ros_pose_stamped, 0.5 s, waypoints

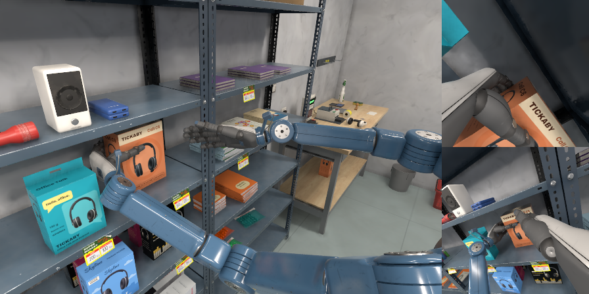R 644 564 1359, -45 75 -49, 79 59 17, 42, tips 79 147 105, 38 204 137, 6 217 145, -25 205 138, -57 175 121. L 799 875 1337, 96 -29 3, -29 -96 -1, 124, tips 21 11 176, 30 -141 178, 6 -127 178, -17 -131 173, -39 -141 149. Camera -165 589 1776, 90 -9 -42, -9 -100 1
right_pose: {position: {x: 0.6442, y: 0.5640, z: 1.3587}, orientation: {x: -0.350, y: -0.789, z: -0.289, w: 0.414}}
right_gripper: {position: 0.0418}
right_thumb: {thumb_x: 0.0791, thumb_y: 0.1474, thumb_z: 0.1055}
right_index: {index_x: 0.0379, index_y: 0.2037, index_z: 0.1374}
right_middle: {middle_x: 0.0062, middle_y: 0.2173, middle_z: 0.1449}
right_ring: {ring_x: -0.0255, ring_y: 0.2052, ring_z: 0.1383}
right_little: {little_x: -0.0569, little_y: 0.1745, little_z: 0.1210}
left_pose: {position: {x: 0.7985, y: 0.8755, z: 1.3367}, orientation: {x: 0.688, y: -0.103, z: 0.711, w: 0.102}}
left_gripper: {position: 0.1241}
left_thumb: {thumb_x: 0.0214, thumb_y: 0.0114, thumb_z: 0.1762}
left_index: {index_x: 0.0298, index_y: -0.1411, index_z: 0.1777}
left_middle: {middle_x: 0.0059, middle_y: -0.1270, middle_z: 0.1777}
left_ring: {ring_x: -0.0175, ring_y: -0.1311, ring_z: 0.1728}
left_little: {little_x: -0.0392, little_y: -0.1407, little_z: 0.1493}

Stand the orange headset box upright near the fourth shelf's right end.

right_pose: {position: {x: 0.6647, y: 0.5907, z: 1.3558}, orientation: {x: -0.365, y: -0.770, z: -0.315, w: 0.419}}
right_gripper: {position: 0.0410}
right_thumb: {thumb_x: 0.0787, thumb_y: 0.1472, thumb_z: 0.1054}
right_index: {index_x: 0.0380, index_y: 0.2039, index_z: 0.1375}
right_middle: {middle_x: 0.0066, middle_y: 0.2171, middle_z: 0.1452}
right_ring: {ring_x: -0.0254, ring_y: 0.2049, ring_z: 0.1390}
right_little: {little_x: -0.0570, little_y: 0.1745, little_z: 0.1210}
left_pose: {position: {x: 0.7985, y: 0.8758, z: 1.3365}, orientation: {x: 0.688, y: -0.103, z: 0.711, w: 0.102}}
left_gripper: {position: 0.0905}
left_thumb: {thumb_x: 0.0217, thumb_y: -0.0135, thumb_z: 0.1806}
left_index: {index_x: 0.0299, index_y: -0.1274, index_z: 0.1805}
left_middle: {middle_x: 0.0059, middle_y: -0.1214, middle_z: 0.1777}
left_ring: {ring_x: -0.0175, ring_y: -0.1284, ring_z: 0.1728}
left_little: {little_x: -0.0395, little_y: -0.1356, little_z: 0.1517}
